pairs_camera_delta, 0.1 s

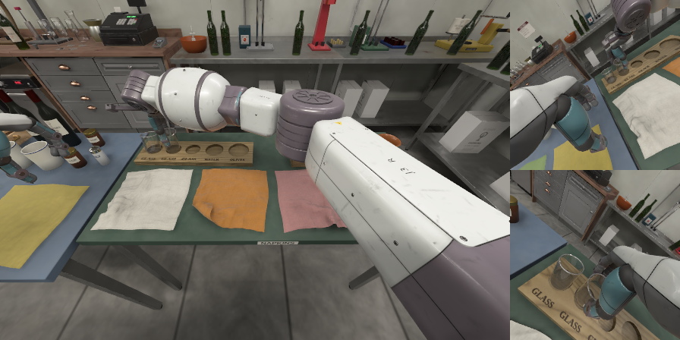R -346 -135 728, 0 70 72, -18 -71 69, 54, tips 22 18 153, 34 92 154, 9 92 155. L -530 -19 456, 0 70 72, -1 72 -70, 72, tips 22 -12 153, 34 -104 155, 9 -104 155. Base. Head 0 46. Camera 1334, 0 -70 -72

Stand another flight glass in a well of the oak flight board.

R: position x=+1 y=+4 z=+4 grip=-15 thumb thumb_x=+1 thumb_y=+23 thumb_z=-3 index index_x=-1 index_y=-11 index_z=-2 middle middle_x=+0 middle_y=-11 middle_z=-4 | L: position x=+0 y=+0 z=+0 grip=-1 thumb thumb_x=+0 thumb_y=+0 thumb_z=+0 index index_x=+0 index_y=-1 index_z=+0 | base forward=+0 left=+0 turn_left=+0.0
